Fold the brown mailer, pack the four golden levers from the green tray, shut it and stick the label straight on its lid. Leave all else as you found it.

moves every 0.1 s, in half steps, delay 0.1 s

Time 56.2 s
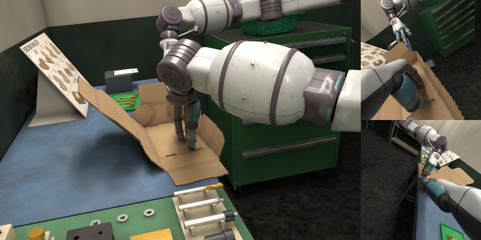C522 R489581527499600498497498400034t572628592i539678619m505686629e589528600 L496594445500600500518500402036t521471653i529414654m506413654e592551362

R455470462520480499500i496500500
R458478459519480501500i497500500
R465484453519482501500i501500500m500503498
R471486449519484501500i502499501
R483496446519490501500
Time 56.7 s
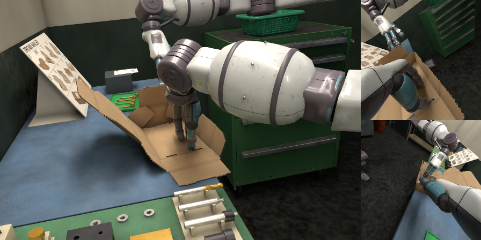C522 R479573518497599515515515402036t572628592i536678619m507690625e575519578 L496594445500600500518500402036t521471653i529415654m506413654e592551362

R495504442520496504500m499503497e482478458
R505522446e489490474
R506532453506500500500m498503496
R504530469
R499516487m498501498
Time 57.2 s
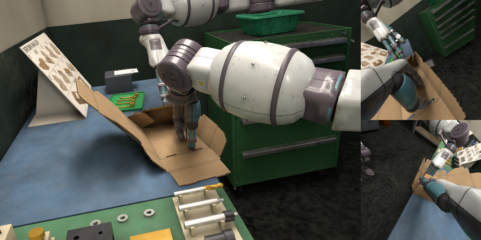C522 R479576506495597525518525405036t572628592i537677619m507691624e570516567 L496594445500600500518500402036t521471653i529415654m506413654e592551362

R492490520m499501498
R486468550502500501500m498501498
R487470549m499502496
R491490522m500502497
Rm500504494
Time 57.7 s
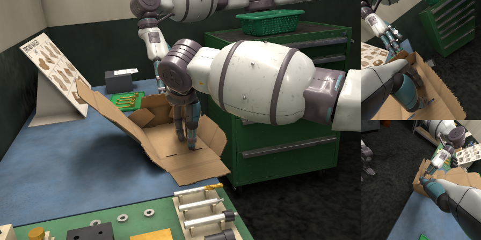C522 R478571513495597524518525405035t572628592i537677619m505689627e571515570 L496594445500600500518500402036t521471653i529415654m506413654e592551362

Rm501504494
Rm501502497 Lt500499500
Rt505497501i500498503m500501498
Rt524475515i497487514m500491508
Rt525440538i495475523m500473519
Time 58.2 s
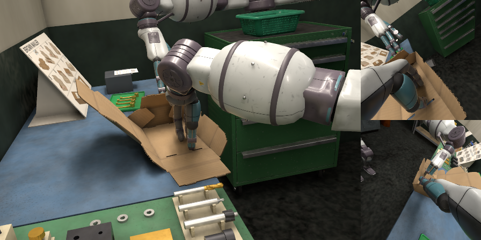C522 R478571512495597525518525405035t575626593i537676621m506687629e571515569 L496594445500600500518500402036t521471653i529415654m506413654e592551362

Rt497406555i494465526m500455522
Rt443389549i495466521m500454516
Rt426412526m500471506
Rt448450506i499487506m500486502
Rt474478496m500495500
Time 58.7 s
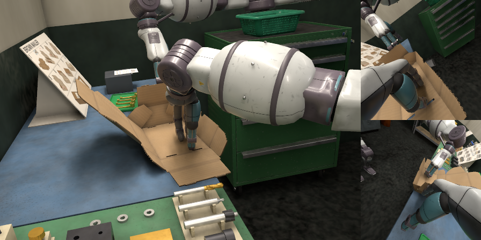C522 R478571512495597525518526405114t537499655i530633652m506633654e571515569 L496594445500600500518500402036t521471653i529415654m506413654e592551362

Rt491496499m500498500
Rt496502500i500503499m500486502 Lt500498500
Rt500517503i500491502m500496500
R497504501t502519503i501486504m500486501
Rt502519502m499486500
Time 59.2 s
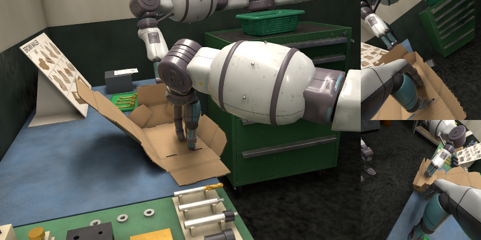C522 R478571512495597525518526405106t524497654i530625655m506622656e571515569 L496594445500600500518500402036t521471653i529415654m506413654e592551362

Rt502516500i500486502
Rt502513499i500493501m498486499
Rt501511499i499495500m499486498
Rt501509499i500495500m500487498
Rt501508498m501490499
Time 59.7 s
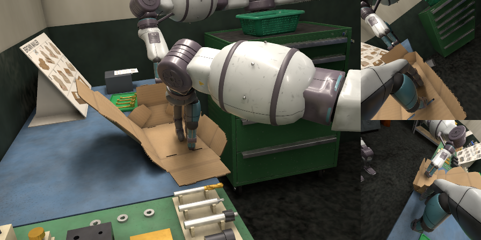C522 R478571513495597525518526405064t527520655i530608658m504599654e571515569 L496594445500600500518500402036t521471653i529415654m506413654e592551362

Rt501505499i500494500m501491500
Ri500495500
Ri500495499
Ri500496499
Ri500496499
R487484484496496499500t494501499i499519497m501499500 L499508491501492498500
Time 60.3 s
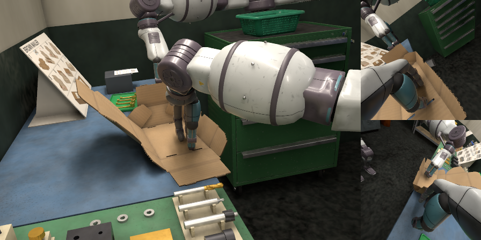C522 R478571513495597525518526405047t528526654i530599657m505588654e571515569 L496594445500600500518500402036t521471653i529415654m506413654e592551362

R473448461491492496500t494502499i499517497 L496474477501478498500e515484467
R472428430488490497500i500511498 L500456451502474501500
R490432407490490498500t498501500i500496499e481466425 L514460422t500502500i500498500
R512458395i500491500e485478440 L529480406496492499500
R526482392i500489500e493494463 L529482406490490494500
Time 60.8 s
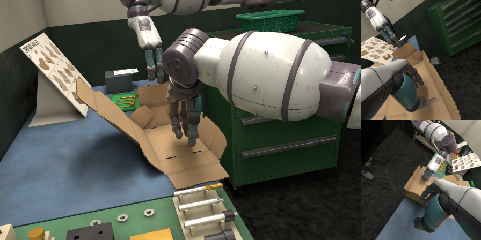C522 R473559500496598517524518405051t522528653i530611655m506587654e567509556 L497588436500600500531500405035t521469653i530414654m506413654e597548353

R533498391500502500500i500489500e497502475 L526476409484484491500
R537506392498504499500t500498500i500489500e496506477 L525476411479478487500
R536514396i500489500e498512473 L525472411476476486500
R533534408497502501500i500494500m500501500e495520474 L526472409474474485500
R522568435t500506500i500499500m500498500 L526472409474474485500
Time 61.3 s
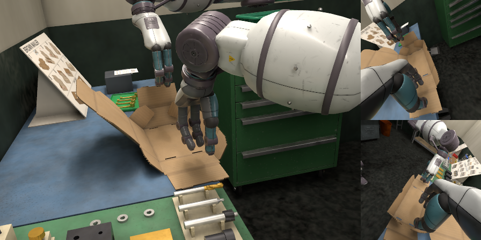C522 R482557471496598517524518404044t521527653i530594655m506587654e565509547 L504582411509599486545483412038t521471653i530412654m506413654e605539340

R509598471500502500500t500500501i500499500m499500500 L525472411474474485500
R501620498t500499500m500501500 L517480431479480487500
R499622504t500505499i500493499m500498500e505560498 L506490468
R499604502t500501500i500496500m500500501e506548496
R500568500e504532495 L500500500498500499500
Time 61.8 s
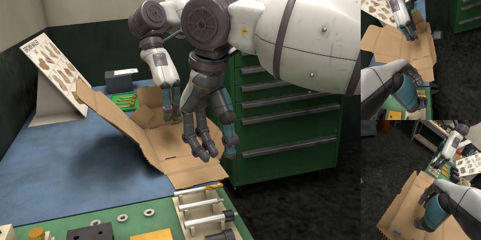C522 R485582463496598517522518404040t521528653i530590655m506588654e565522543 L510576391523593471557463427038t521471653i530412654m506413654e608532335

R503542499m500501500e503522497
R502534501e503518499
R502530501e503516499
R500528504e502512501
Ri501505502
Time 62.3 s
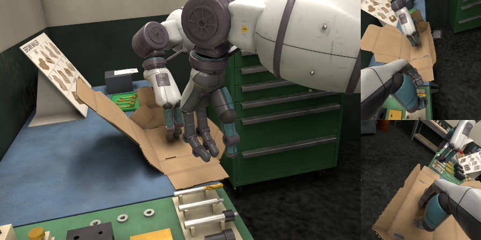C522 R485593462496599516522516404036t521529654i529584653m506586654e566528542 L511575391523593471557463427038t521471653i530412654m506413654e608532335

Ri501506502m500502501
Ri501507502
Ri501508502m500503501
Ri501509502
Ri501509502 L494504500
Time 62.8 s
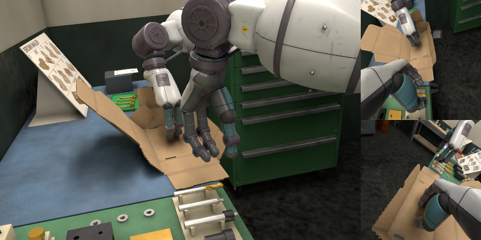C522 R485593462496599515522515404036t521529654i529583653m506587654e566528542 L511576391523593471557463427038t521471653i530412654m506413654e608532335

Ri501510502m499503501
hold
Ri501511503
hold
Ri502512503 Lt501500501i500499501
Rm500502501 Lt519495501i501485501m500493502
Ri502512502m500501501 Lt550470491i503460497m500472505
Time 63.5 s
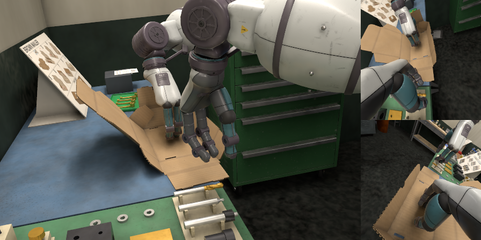C522 R485592462496599515522515404037t521529654i530585654m505588654e566528542 L510576391523593471557463427038t521471653i530412654m506413654e608532335

Ri502513502 Lt563445472i505432482m500430495
Lt547426453i506430468m500412475
Ri501514502 Lt505424444i505456474m501430468
Lt483449462i503481485
Ri501515502m500500501 Lt483478484i502490490m500488489
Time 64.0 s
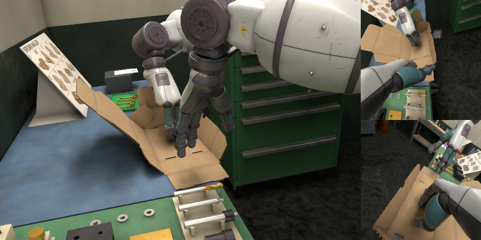C522 R485592462496599515522515404037t521529654i530585654m506588655e566528542 L510576391523593471557463427048t593396609i536332629m506323638e608532335

Lt490495499m500496495
Ri501516502 L491506494t497498499i500496495
L464524471500494500500t498499500m500498497
L436542444500490500500t499499499m500497496e479502520
Ri502517502m501499500 L421552429501486498500m500497496e469502529
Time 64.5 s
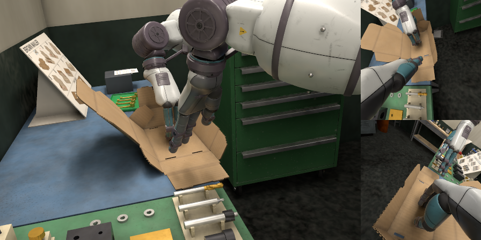C522 R485592462496599515522515404038t521529654i530586654m505589655e566528543 L508577388523593471559463428034t573372592i538323620m506313630e607532336

L417550439500488500500m500497496
L428538486499492502500m500497496
Rm500499500 L443520540
Ri501518502 L470510568497502501500
L495506565497504501500
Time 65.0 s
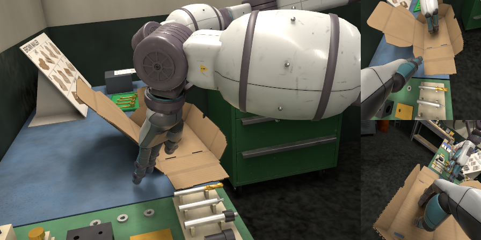C522 R484592462496599515522515404038t521529654i530586655m506588655e566528543 L490587381527593474564463433033t572372592i537323619m506313629e597534347

L523504535499508502500
L542504508500512500500i502500500
L543494505500518500500e528496468
L533480520500520500500i502500500
Ri501518502 L519476538501514498500i502500500
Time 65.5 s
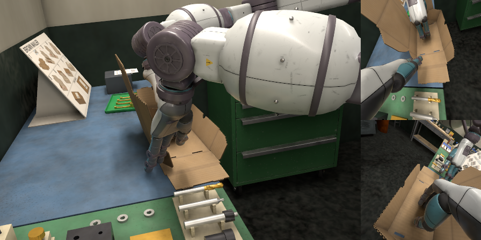C522 R485592462496599515522515404038t521529654i530586655m506587655e566528542 L496587390523593471559463428034t573372592i536323619m506313629e599535344

L510482549i502500500
L501488552
Ri501518501 L492492553i502499499
L483502553
L478508549m502496494
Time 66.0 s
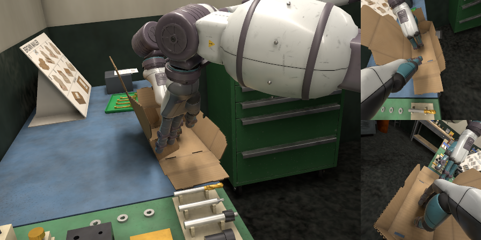C522 R485592462496599515522515404038t521529654i530587654m506587655e566527542 L499581402522593469555462425033t573372592i538323620m505315631e597534347

Ri501519502m500501500 L481510536i499500500m503492490
L491506507m501493491
L505502478m501494491e511492483
Rm499501500 L515500457m500494491
L514502445m500495492
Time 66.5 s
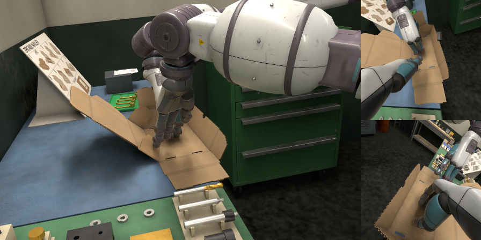C522 R484592463496599515522515404039t521529654i530588654m506588655e566528542 L497582407522593469554462425034t573372592i538322619m507313629e594534350

Ri502518503 L505510444m499496492
L496516447m499499498
R500528500 L499520448m499500499
Rm501499500 L537520452500504500500m500501502
L578516456500510500500e570502433
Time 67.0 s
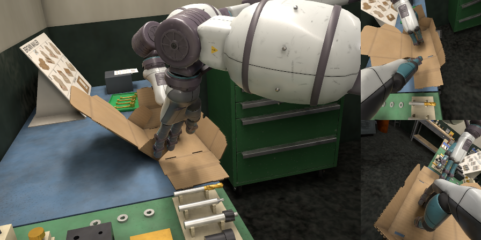C522 R484592463496599515522515404039t521529654i530588655m505588655e566527542 L500583393522593470554463425035t573372592i538322619m506310625e600535343

L606514463500510500500e587498423
L611510476500508500500e590492426
L613508494
Ri501519502 L610506510
L602506530
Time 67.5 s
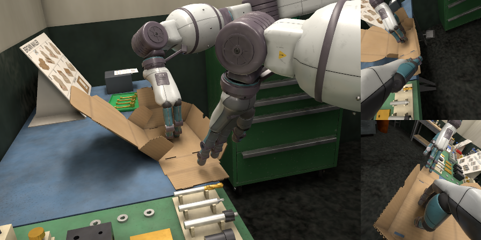C522 R484592463497599515522515404038t521529654i530587655m506587654e566527542 L525586386518593468549463421035t573372592i538322619m507310626e621534325

Ri501519501 L583508544
Ri501519501 L535508562
L488510568
L458508546e451510532
L450506512
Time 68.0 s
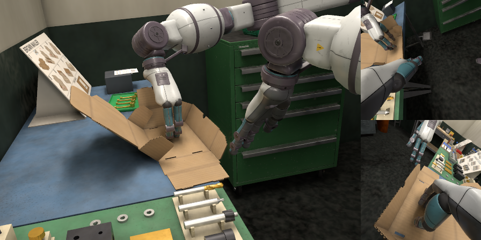C522 R485592463496599515522516404038t521529654i530587654m506587654e566528542 L541587398519593468549463421035t573372592i538322619m507310626e627535322

L449502488
L448500484
L445490491m499500499
Ri501518502 L446486506m498500499
L451484521
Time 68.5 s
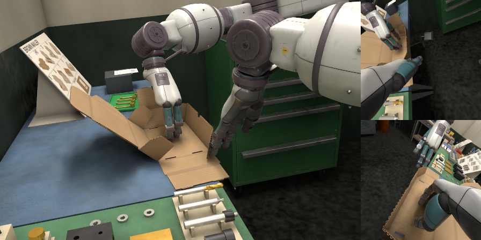C522 R484592463496599515522515404038t521529654i530588654m506587654e566527542 L529586398520593468549463421034t573372592i538322619m508311627e618536328

L457486532m498499499
L462490541
L469496546m499499499
L479502552m499498498e466500530
L488508551m500499499e473500524
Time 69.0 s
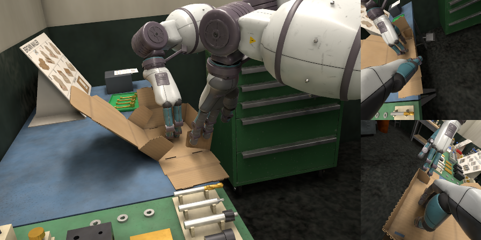C522 R484592463497599515522515404038t521529654i530587654m506587654e566527542 L519582407520593468549463421033t573372592i537325622m506311626e607536337

L494508532
L497506507i501499498m501500501
L499500476
L503500456
L511504446i501500500
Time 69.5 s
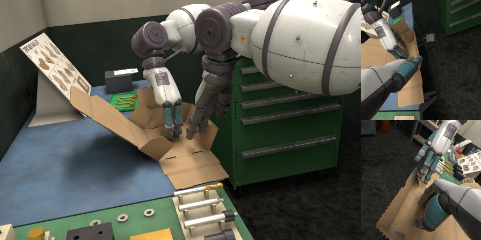C522 R484592463497599515522515404038t521529654i530588654m506587654e566528542 L518582412519593468549463421036t573372592i537322619m506309625e604536339

L518510449i501500501m500501500
L525512454
L528514462i500501501
L519512475
hold
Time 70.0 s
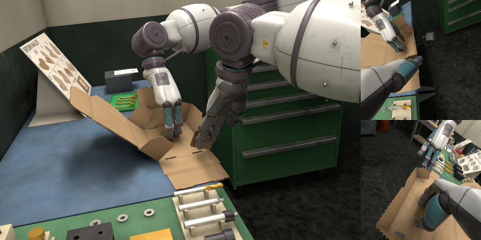C522 R484592463497599515522515404038t521529654i530588654m506587654e566528542 L523584400519593468549463421035t573372592i538322619m506311626e614536331

hold
Ri501518503
hold
hold
L495506496
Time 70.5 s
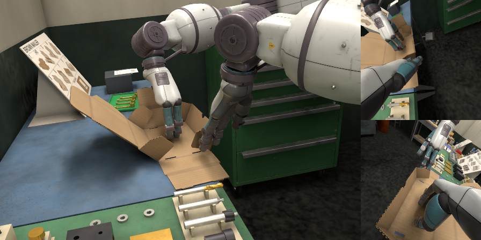C522 R484592463497599515522515404038t521529654i530587655m506587654e566527542 L525584399519593468549463421034t573372592i538323619m506311626e615536330

Ri501518501
hold
hold
L496498473512472498500
L489494452527442496500e549494464
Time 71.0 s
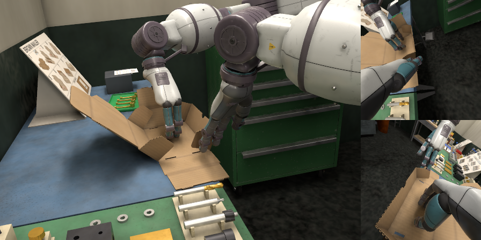C522 R485592463497599515522515404038t521529654i530587655m506587654e566528542 L525585398519593468549463421034t573372592i538323619m506311626e615536330

Ri501518501 L462498465547430495500
L435508502564432496500
L419516524572432497500
L418520527574432499500
Ri501519501 L420522528574432499500e535560503
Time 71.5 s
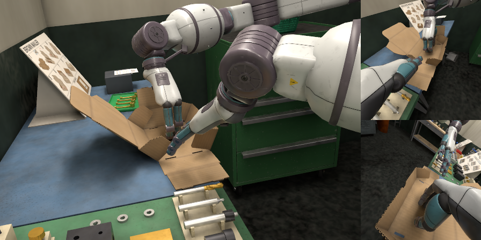C522 R485592462496599515522515404038t521529654i530587654m506587654e566528542 L514584398528593525586488450034t573372592i538323619m506311626e624541326

L423522530574430499500e534562507
L425524532574430499500e533570513
Ri501518502 L432526531569434500500e529570518
L455518521545458501500e518546514
L481508510519482501500
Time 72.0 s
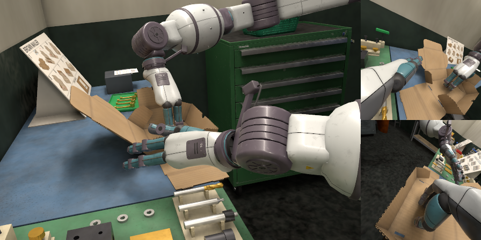C522 R484592463496599515522515404038t521529654i530588654m506587654e566528542 L494587408495556583600500506034t573372592i538323619m506311626e631558329

hold
hold
Ri501518503
hold
Ri501518503 L496504500
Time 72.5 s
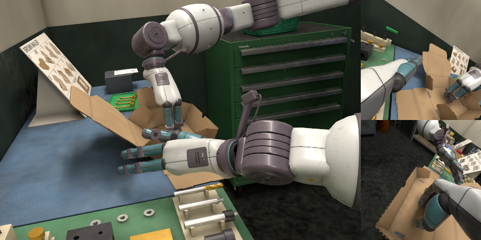C522 R484592463496599515522515404038t521529654i530588654m506587654e566528542 L491587410488549587599500514034t573372592i538323619m506311626e632560329

Ri501518502 L495506502
hold
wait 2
Lt505502501i499501501
Lt528525511i497504504m500504503
L496504499t536565531i495508507m500513507
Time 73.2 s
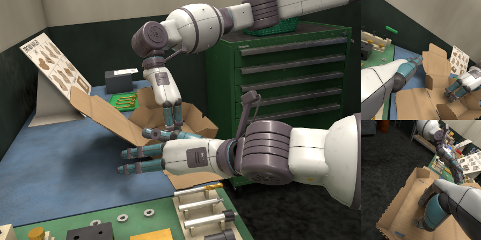C522 R484592463497599515522515404038t521529654i530587655m506587654e566527542 L491587410488549587599500514036t576373592i538323620m506311626e632560330

Lt512605546i494511507m500522506
Ri501518501 Lt460626540i495512507m500522502
Lt416615511i497509504m500512498
Lt427571494m500504498
Lt460531488m500503499
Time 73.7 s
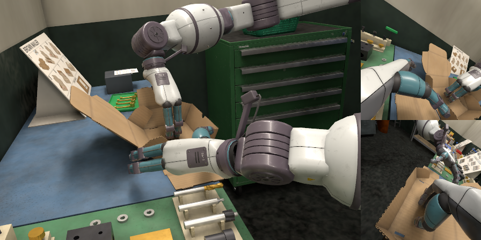C522 R484592463497599515522515404038t521529654i530587654m506587654e566528542 L491587410488549586599500514119t547524643i530339630m506337632e632560329

Lt487512491
Lt498505494
L492508503500502500500t498503495
L480526522500512500500t498501498
L468542543501520498500
